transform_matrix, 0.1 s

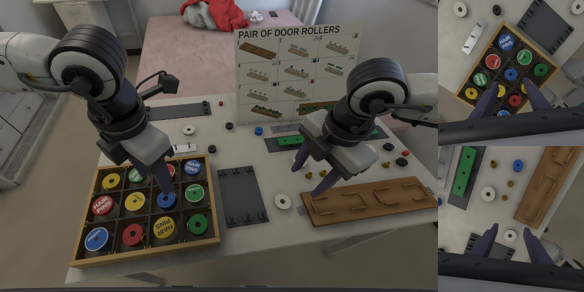R 371 -211 92, 0 0 -100, -91 -42 0, 62. L 344 135 141, 0 0 -100, -59 -81 0, 61. Base. Head 0 52. Camera 145 0 510, 62 0 -79, 0 -100 0
right matrix: 0.415 -0.910 0.003 0.371 -0.910 -0.415 -0.003 -0.211 0.004 -0.002 -1.000 0.092; gripper: 0.062
left matrix: 0.809 -0.588 0.004 0.344 -0.588 -0.809 -0.003 0.135 0.005 0.000 -1.000 0.141; gripper: 0.061
base: 0.000 0.000 0.000
head: 0.001 0.907

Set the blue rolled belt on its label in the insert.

right matrix: 0.415 -0.910 0.004 0.371 -0.910 -0.415 -0.002 -0.211 0.003 -0.002 -1.000 0.092
left matrix: 0.809 -0.588 0.001 0.344 -0.588 -0.809 0.000 0.135 0.001 0.000 -1.000 0.147
